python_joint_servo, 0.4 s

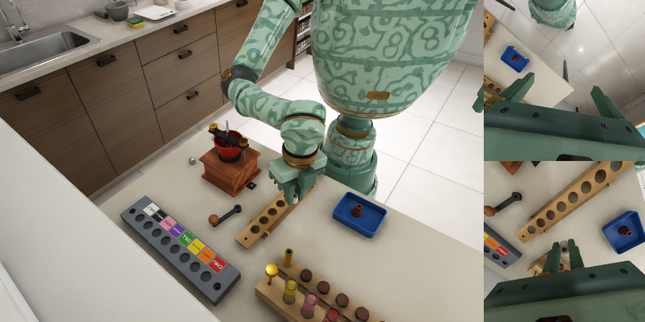R joints 43 30 -40 93 97 -134 54, 480 -228 121, 1 1 -100, -55 84 0, 17. L joints 102 48 -90 126 135 -113 115, 363 181 308, 0 1 -100, 0 100 1, 110. Torso joints 409. Base. Camera 917 -271 654, -71 -12 -70, -13 99 -4
right.servo_j([0.759, 0.528, -0.692, 1.630, 1.693, -2.341, 0.940])
right.gripper.move(0.017)
left.servo_j([1.782, 0.841, -1.563, 2.195, 2.359, -1.972, 2.003])
left.gripper.move(0.110)
torso.move(0.409)
base.move(0.000, 0.000, 0.000)

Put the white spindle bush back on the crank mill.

right.servo_j([0.841, 0.817, -0.722, 1.914, 2.087, -2.463, 0.977])
right.gripper.move(0.000)
left.servo_j([1.781, 0.841, -1.563, 2.195, 2.357, -1.971, 2.004])
